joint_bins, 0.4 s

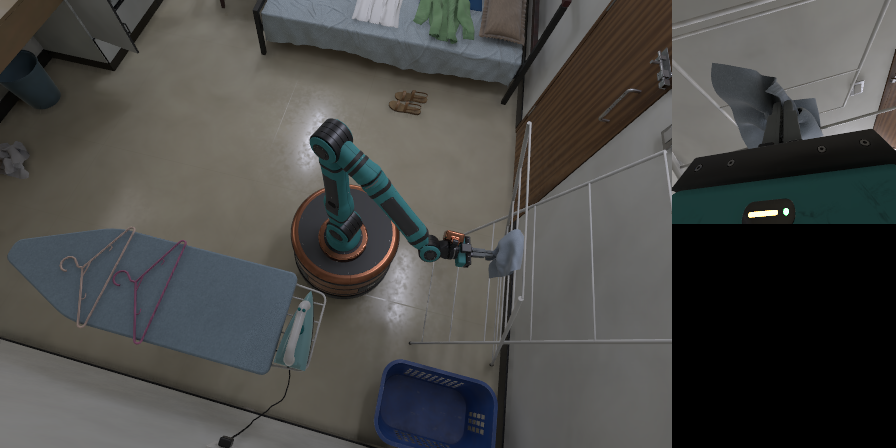R joints -68 -13 139 138 48 -147, 175 576 954, -14 99 5, -99 -14 0, 2. Camera 750 101 2223, -39 -8 -92, -25 97 2

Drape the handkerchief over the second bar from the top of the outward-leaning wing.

129 125 126 108 110 144 0
